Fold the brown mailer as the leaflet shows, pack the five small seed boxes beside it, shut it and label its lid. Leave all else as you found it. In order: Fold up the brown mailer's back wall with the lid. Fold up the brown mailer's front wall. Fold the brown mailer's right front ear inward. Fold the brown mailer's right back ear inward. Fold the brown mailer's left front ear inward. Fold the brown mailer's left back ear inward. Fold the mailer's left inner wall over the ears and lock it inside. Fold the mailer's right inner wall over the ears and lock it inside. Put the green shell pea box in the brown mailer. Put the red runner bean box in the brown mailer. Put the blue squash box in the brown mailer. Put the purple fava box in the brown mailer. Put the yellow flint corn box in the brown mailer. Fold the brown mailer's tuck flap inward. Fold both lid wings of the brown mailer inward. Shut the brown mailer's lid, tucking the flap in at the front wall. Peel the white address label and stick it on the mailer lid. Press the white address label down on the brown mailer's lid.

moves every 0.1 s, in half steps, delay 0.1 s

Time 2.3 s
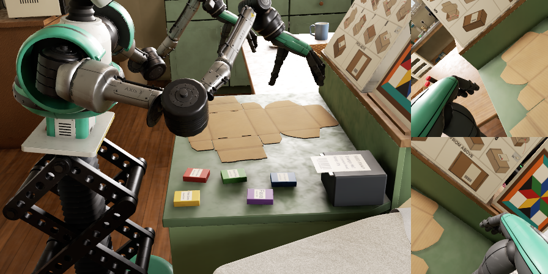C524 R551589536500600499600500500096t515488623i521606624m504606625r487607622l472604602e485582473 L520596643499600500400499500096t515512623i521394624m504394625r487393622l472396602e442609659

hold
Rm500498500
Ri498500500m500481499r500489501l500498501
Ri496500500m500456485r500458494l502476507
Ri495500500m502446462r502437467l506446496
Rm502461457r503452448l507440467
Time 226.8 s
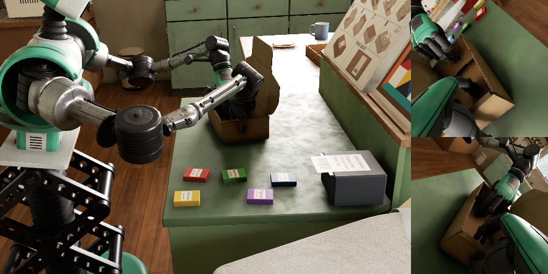C524 R517626552512598514480489597030t515526624i523571625m506570625r490540563l479539557e462592464 L509635598509599504483498599091t515506625i524400625m506400625r490460566l479461559e434614655

Rt502510498i500497500
Rt502511498i500497500m500495499r500501499l500500499
Rt502513498i500496500m500495499r499500499 Li501502501r500500501
Rt502514497i500496499m500494498r499500498l500500499
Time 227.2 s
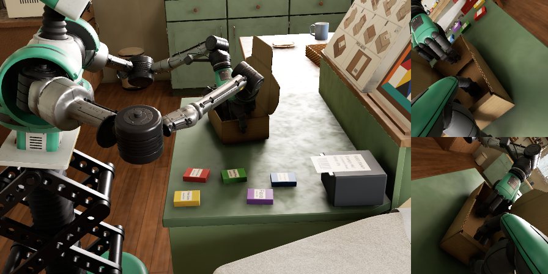C524 R517626552512598514480489597026t515527624i523569625m506568625r490541562l479540556e462592464 L509635598510599504483498599091t515506625i524400625m506400625r490460566l479461559e434614655

Rt502515496i499495499m499493498l500500499 Lm499485499
Rt503516496i499495499r500501498l500501498
Rt503513497i500497500m500496499r500501497l501501498 Lm500502501
R503508504t502509498i500501500m500499499l501501498 Lm501511501
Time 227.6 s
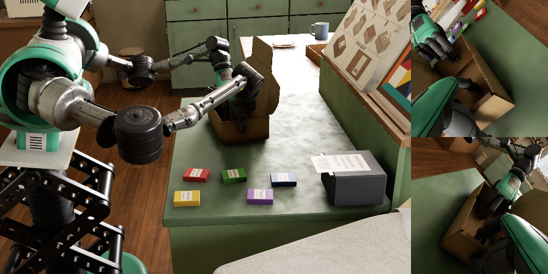C524 R517627552512598514480489597021t515529624i523566624m506564624r490542560l478541554e462592464 L509635598509600503483498599096t515506625i524401625m505386624r490460567l479461559e434614655

R503516506t502505499i500502500m500501500r500501497l500501498 Lm501512501
R501522506t501503500i500503501l500500499 Li501500501m501509500
R501528504t501502500m500501501r500500501l500499500 Lm500507500
R501528504t501503500m500501501l501499502 Lm500505500r500500499
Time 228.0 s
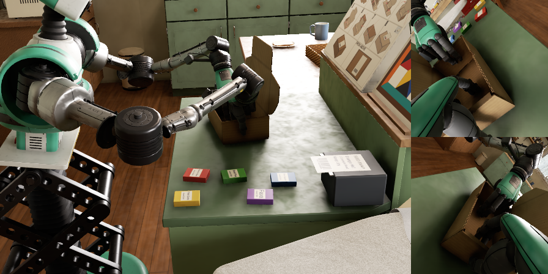C524 R517628552512598514480489597026t515527624i523569625m506566624r490543557l478541552e462592464 L509635598509600503483499599091t515506625i523401626m506398625r490460567l479461559e434614655

R504528502t501503500r500499503l501499503 Lm500504501
R504522502r500499503 Li501499499m500502500
Rt501503499r500499505l500499503 Li502499499
hold
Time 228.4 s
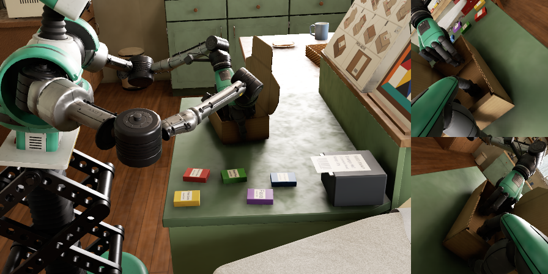C524 R517630552513598514480488597029t515525625i523569626m506568625r490542558l479540555e461594464 L509635598509600503483498599090t515506625i523401626m506401625r490460566l479461559e434614655

Rm500501500r500499506l500500502 Lm500501501
Rt500503500l501500502 Li502499500
R504518501i500501500
R504512501r500500506e502494500
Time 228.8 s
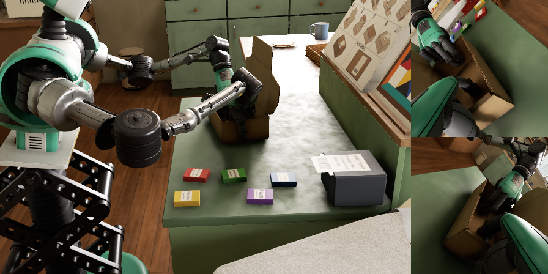C524 R517630552513598515480488597030t515525625i523570626m506569625r490540558l478539557e461594464 L509635598509600503483498599090t515506625i523401625m506401625r490460566l479461559e434614655

R504510501498500504500t501510498i500497499m500496499 Li503499500
R504510499496500503500t501518495i499492498m500492498r500501503l500500498 Lm500500501
R504508499494500503500t503529489i499486496m500486495r500501501 Li503498500
R504508499t504537483i498483495m499483493r500501499l501500498
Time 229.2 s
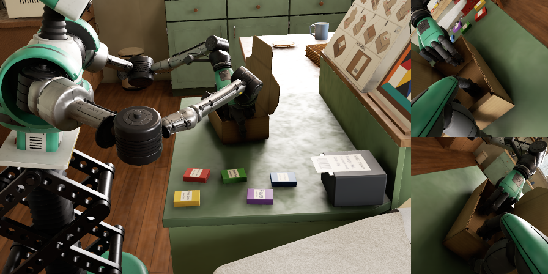C524 R517630552513598513480490597024t515528624i523567625m506566624r490541560l478539557e462592464 L509635598509600503483499599090t515506625i523401626m507401625r490460566l479461559e434614655

R504506499496500501500t505537483i499488496m499488495r500500498l501501498 Lm500500501
R504504497496502501500t505539482i499488496m499487495r500500498l501501498 Lr500500501
R504502497496502501500t505539481i499487496m500486494l500501498 Lm499499501
R504500497496502501500r500500498l500500498 Li502498499
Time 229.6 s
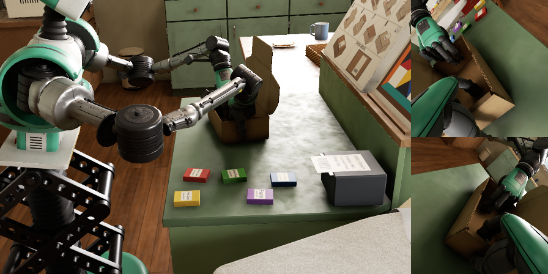C524 R517630551513599509480494598017t515531624i523563624m505563623r490543558l479540554e462591464 L509635598509600503483498599091t515506625i524401626m507401625r490460566l479461559e434614655

R504500497494500501500i498486495m500485493l500500498
R504498497494500499500
Li502498499
R505498495496502499500l500501499
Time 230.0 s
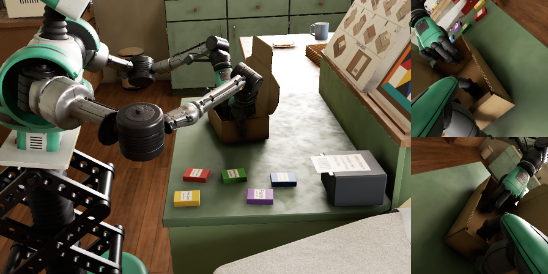C524 R517630551513599506480496598017t515532624i523564624m506564624r490542556l478540552e462590464 L509635598509600503483498599091t515506625i524400625m507401625r490459566l479461559e434614655

hold
Lm498499502r500501500
hold
Lm498498502
hold
Li501499501
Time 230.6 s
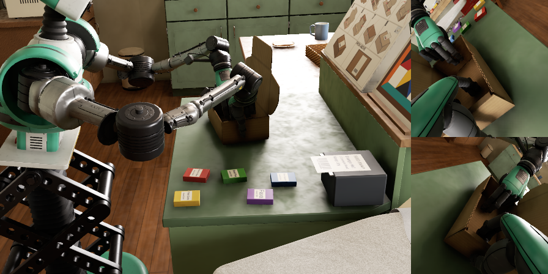C524 R517630551513599506481497598017t515532624i523564624m506564624r490542556l478541551e462590464 L509635598509600503483498599091t515506625i524399625m507401625r490460566l479461559e434614655

Li501500501
hold
Lm498497502
hold
R504498497500500500500t503529487i499490497m500488496r499501499l500501499
R504496497502500500500t502524490i499493498m500491497
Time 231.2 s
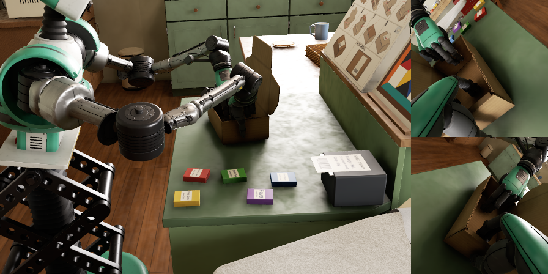C524 R517630551513599506481497598017t515532624i523564624m506564624r490542556l478541551e462590464 L509635598509600503484498599091t515506625i524399626m506401625r490460566l479461559e434614655

R504494497504500501500t501520492i500495499m500493498 Lm498496502
R504492497504500502500t500516494i500496499m499494498 Li500500499
R504490499504500502500t500513495i500496499m499494498
R504490501506498501500t500511496m500494498
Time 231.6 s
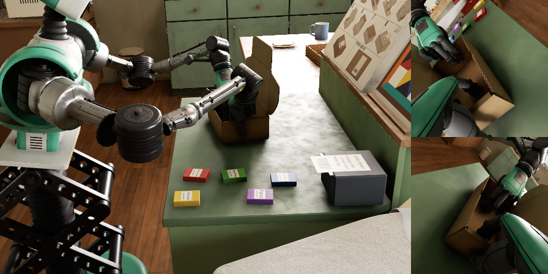C524 R517629550513599508481494598017t515533623i523565625m507565625r489543555l478542550e462591464 L509635598509600503484498599091t515506625i524400626m506401625r490460566l479461559e434614655

R504492501t500510497i499496499
R504496501502500500500t500509497m500495498 Lm499495502
Rt500510497i499496499m499494498 Li500500501
Lm499494502
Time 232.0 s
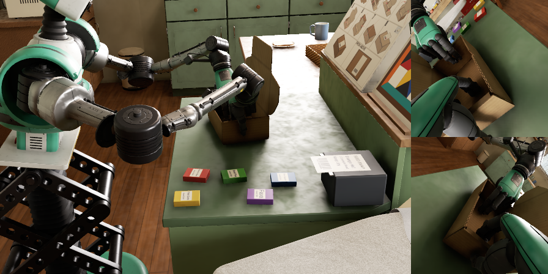C524 R517628550512599511480491598017t515533623i523565625m507564625r489543555l478542550e462591463 L509635598509599503484498599091t515506625i524399625m506401625r490460566l479461559e434614655

Rm500495499
Ri500497500 Li500501500
R504500501 Lm499493502
hold
Rm500495498 Li499501500
R504498501 Lm499493501
hold
Lm499492501r500499500
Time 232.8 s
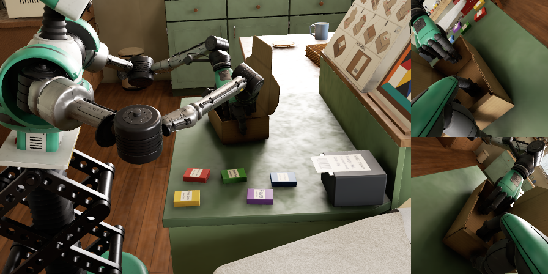C524 R517628550512599511480491598017t515533623i523565625m507564625r489543555l478542550e462591463 L509635598510599503483498599091t515506625i523400625m506401625r490460566l479461559e434614655

hold
Li500501500m500492501
Rt502516495i499494498m499491497r500499501l501499501
Rt503528488i498487495m499485493r500499502l501499502 Lr500501500
Rt505538481i498482493m498481490l501499501
Rr500501500
Rm499482491l500501499 Li500501501
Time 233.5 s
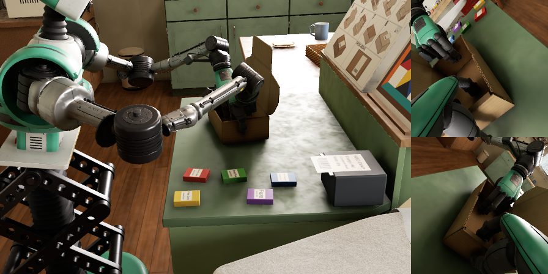C524 R517628550512599511480491598014t515534623i523562624m506562625r490542557l478541552e462591463 L509635598510599503483498599091t515506625i523400625m506400625r490460566l479461559e434614655

Rt505536480i498487495 Lm499491501
Rt505535481i498490497m500486494r500500499
hold
Li501501500
